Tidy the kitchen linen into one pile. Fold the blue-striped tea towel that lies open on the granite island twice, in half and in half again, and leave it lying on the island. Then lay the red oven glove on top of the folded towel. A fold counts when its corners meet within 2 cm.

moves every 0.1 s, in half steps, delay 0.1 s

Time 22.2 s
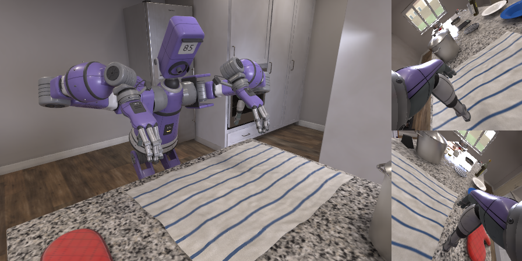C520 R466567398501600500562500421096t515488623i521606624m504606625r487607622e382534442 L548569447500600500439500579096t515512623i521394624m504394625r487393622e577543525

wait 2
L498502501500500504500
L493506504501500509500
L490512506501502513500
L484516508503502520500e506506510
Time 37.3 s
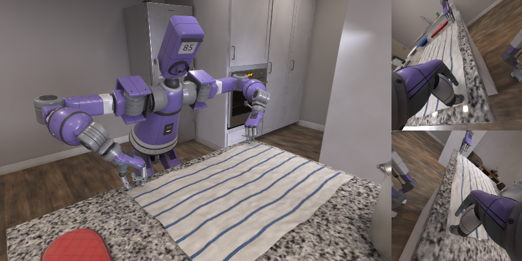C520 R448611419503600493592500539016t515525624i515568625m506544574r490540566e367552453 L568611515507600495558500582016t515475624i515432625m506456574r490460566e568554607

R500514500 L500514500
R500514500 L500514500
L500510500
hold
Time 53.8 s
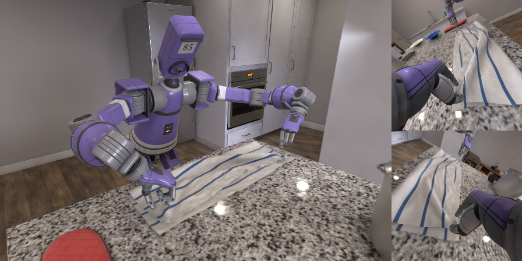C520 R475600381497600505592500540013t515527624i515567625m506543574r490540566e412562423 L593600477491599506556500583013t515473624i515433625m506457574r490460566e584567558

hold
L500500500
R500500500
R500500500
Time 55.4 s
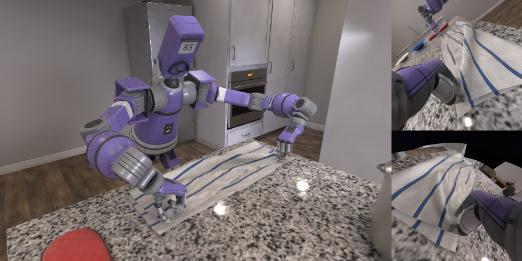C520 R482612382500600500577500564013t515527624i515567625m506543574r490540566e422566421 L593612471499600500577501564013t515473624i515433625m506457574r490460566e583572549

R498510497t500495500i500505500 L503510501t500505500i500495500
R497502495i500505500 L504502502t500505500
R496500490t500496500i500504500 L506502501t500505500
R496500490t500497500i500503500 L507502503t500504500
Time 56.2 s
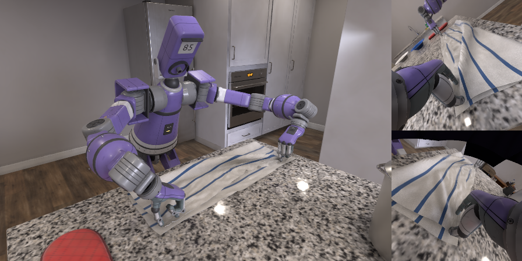C520 R481613379500600500577500564023t515520624i515573625m506543574r490540566e424566421 L594613472499600500577500564022t515479624i515428625m506457574r490460566e583572549

R496500490t501512498i501489498m500500497r500500497 L506502501
R497502492t501514497i502487498 L506502501t500501500i500501500
R497502492t501508499i501492499m500500497r500500497 L506500501t500495499i500505499m500500499r500500499
R497500492t499491502i499508502m500500502r500500503 L507500503t500491499i501509499m500500497r500500497
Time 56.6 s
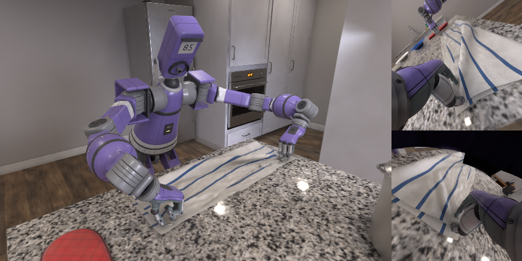C520 R480613378500600500577500564004t516534622i517561623m507543571r490540563e426565421 L595613472500600500577500564021t515478624i515429625m506457574r490460566e583572549

R497498492 L507502503t500490498i501509498
R496498493i498510502 L504500502t500494499m500500497r500500497
R497490495i499505500m500500501 L501490502t500498500i500502500m500500497r500500497
R499480498 L500478500t500502501i500498501m500500497e504484502
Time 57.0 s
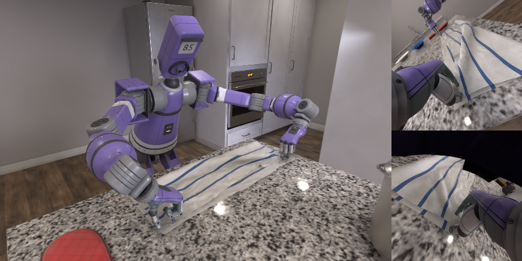C520 R479613376500600500577500564021t515522625i515573626m507543574r490540566e428565421 L596613472500600500577501564008t515469622i516437623m507457570r490460562e583572549

R501472506500504500500i500501500 L496470500500496500500t500509502i499491502m500501503r500500504
R500468512500510500500i500499500 L491468501502492499500m500500506
R499464522500518500500 L483464503500484500500
R502464529500524500500 L476462503500476500500m500499502
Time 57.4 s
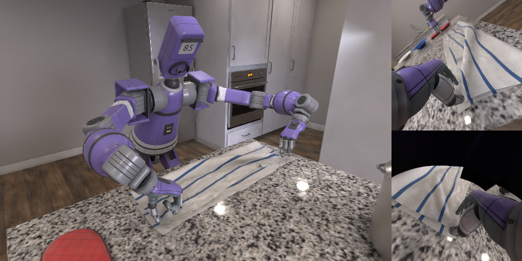C520 R479606378500600500581500559021t515522625i515573625m507543574r490540566e422563421 L595606473500600500573500569020t515478624i515429625m507457574r490460565e584569551

R502462537500528500500 L471460506500470500500r500500501
R501460539502530499500e433484513 L470458505500468500500
R501460539501530497500 L470460505498470501500
R501464535501528497500 L474464504498474501500
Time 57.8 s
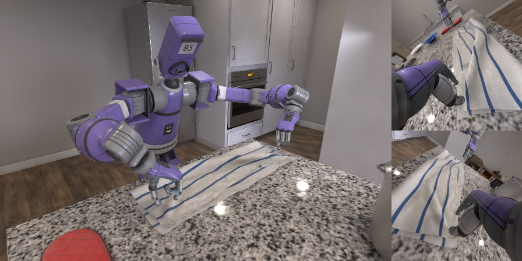C520 R480598386500600500591500541021t515522625i515573625m507543574r490540566e408561424 L589598474500600500557500582021t515478624i515428625m507456574r490460566e585566560

R502472527502520499500 L480472503500480500500
R502482518500514500500 L487480501500486500500
R500492507 L493492500
hold
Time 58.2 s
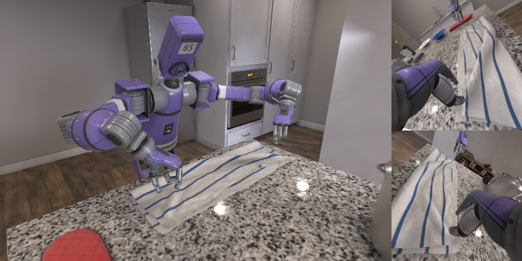C520 R480594390500600499595500531021t515522625i515573625m507543574r490540566e403559426 L585594474500600500547500588021t515478624i515428625m507456574r490460566e585565563

R500500500502500499500
hold
R503502501t500504500i500497500 Lt500497500i500503500
R512504509t500506500i500495500 L491504496t500494500i500505500
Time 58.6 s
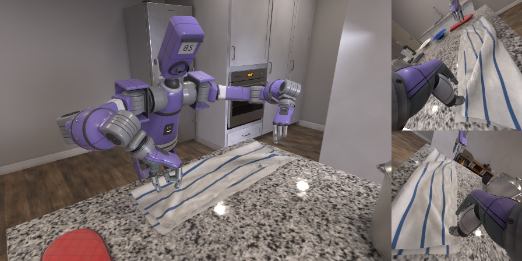C520 R480594390500600500595500531020t515522625i515572625m507543574r490540566e403560426 L585594474500600500548500588021t515478624i515429626m507456574r490460566e585565563

R524506520500496500500i500495500 L482508490500504500500i500505500
R543512535500494500500t500501500i500497500 L467512481500506500500t500498500
R558516548500490500500t501505499i501495499r500500499 L455516474500508500500t500493498i501507498m500500499r500500499
R571520557500490500500t500501500i500498500 L448520469500510500500t500498499i500503499m499500500r500499500
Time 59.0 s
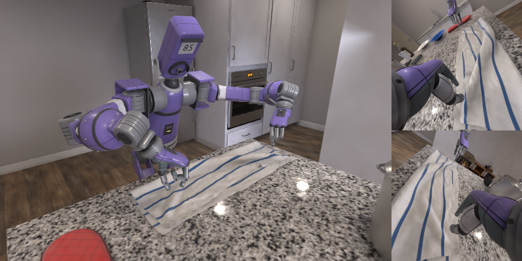C520 R488596397500600500594500535013t515527624i515567625m507543574r490540566e406561424 L579596471500600500551500586012t515472624i516435625m507456574r490460566e585566560

R571520557500490500500t500505499i500495499 L448520469500512500500t500494499i500506499m500500499r500500499e499506472
R572520559500490500500t501509498i501491498m500500497r500500497 L445520468500510500500t501491498i501509498m500500497r500500497e499504468
R573520561500488500500t500499500i500501500m500500501r500500501 L444520467500510500500t501488497i502512497r500500497
R573520561500488500500e549504491 L445522468500512500500t499505501i499494501m500500502r500500501
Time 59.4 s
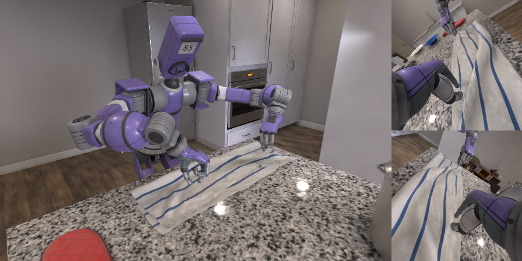C520 R503600409500600500591500542003t516534623i516560624m507543572r490540564e415563422 L568600464500600500557500582000t516462622i517445623m507456571r490460563e584568553

R572520559500490500500i499505501 L448520469500512500500m500500502
R567518555500490500500 L449518471498510501500m500500502
R558520548500492500500 L454520475498508501500m500500501
R543522535499494498500 L467522481500506500500
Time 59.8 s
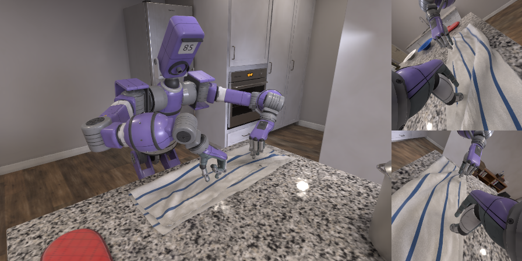C520 R517604420499600500588501548011t515529624i515565625m507543575r490540566e426565421 L558604458500600500563500578010t515471624i515435625m507456574r490460566e583571546

R528526523499496498500 L482526486500504500500
R514530508 L493530493
R506532501 L500532496
R504526495 L506526494
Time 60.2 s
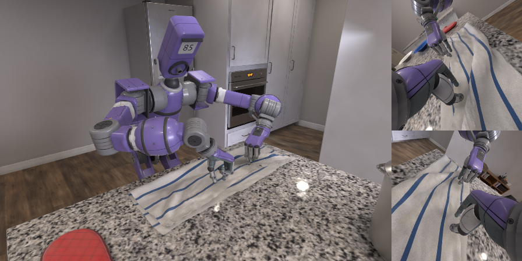C520 R521610423500600500587500550011t515529624i515565625m507543575r490540566e429568421 L555610456500600500564500576011t515472624i515435625m507456574r490460566e582574544

R505518492 L507518489
R508508490 L512508485
R510502489 L513502483
R511498488 L516498481
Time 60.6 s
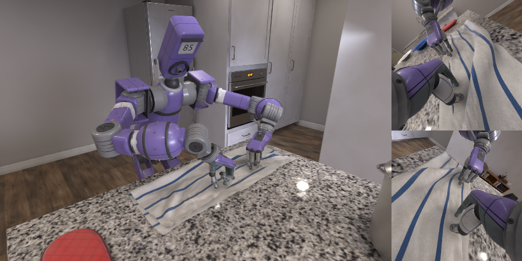C520 R522612421500600500587500550011t515529624i515565625m507543575r490540566e431569421 L557612453500600500565500576011t515472624i515435625m507456574r490460566e581575542

R510500486 L516498481
R510500486 L514500482
R509500488 L514500482e498492482
R510498486e513492499 L514500482
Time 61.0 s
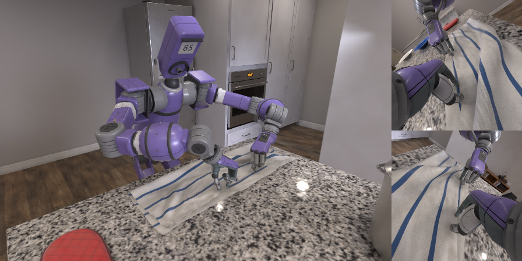C520 R524612419500600500587500550011t515529624i515565625m507543575r490540566e434569421 L560612449500600500565500576011t515472624i515435625m507456574r490460566e581574538

R509498488 L514500482
R507494489 L512494485
R506488491 L509486488
R504468495 L504468495
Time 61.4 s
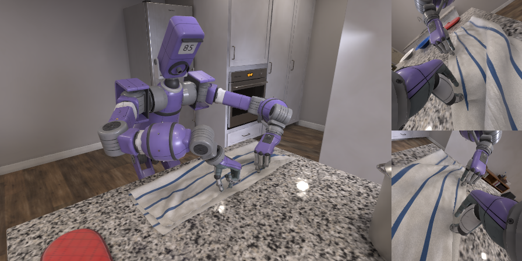C520 R526611416500600500587500549011t515529624i515565625m507543575r490540566e436568421 L563611446500600500565500576011t515472624i515435625m507456574r490460566e580573535

R499454503 L500454500
R498450504 L498450504
R497460502 L496460505
R498478501 L499478503
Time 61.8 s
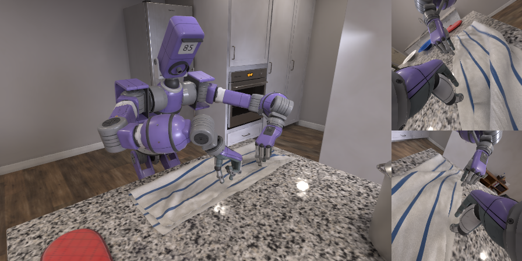C520 R526602417500600499587500550011t515529624i515565625m507543575r490540566e436564421 L563602446500600500564500576011t515472624i515435625m507456574r490460566e581570535

L500492500
L500500500
hold
L498502501
R498506508 L494506509
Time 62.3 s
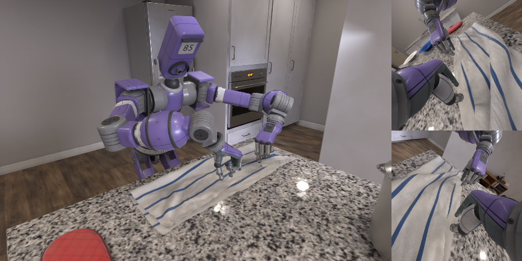C520 R526601417500600500587500550011t515529624i515565625m507543575r490540566e436564421 L562601447500600500564500576011t515472624i515435625m507456574r490460566e581569535

R493514516 L484512517
R488522526 L473520529
R485526533 L466526536
R483528534e475508501 L467528537e507510538
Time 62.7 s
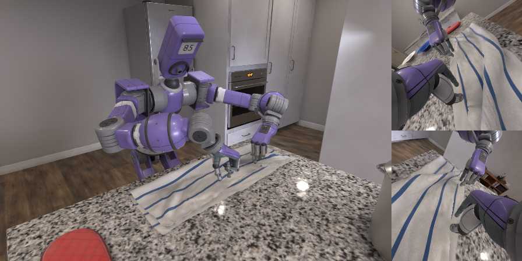C520 R524605421500600499587500549011t515529624i515565625m507543575r490540566e433566421 L558605452500600500564500576011t515472624i515435625m507456574r490460566e582572540

R486526530e479506501 L471528532e506506532
R491524520e487506501 L479524520
R496524509 L489524509
R499522503 L498522501
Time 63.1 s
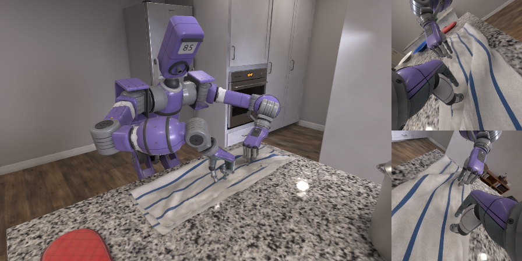C520 R522610426500600499587500550011t515529624i515565625m507543575r490540566e429567421 L553610456500600500564500576011t515472624i515435625m507456574r490460566e582573545

R502522499 L503522498
R504514495 L506514494
R505506492 L508506490
R506502491 L509502488
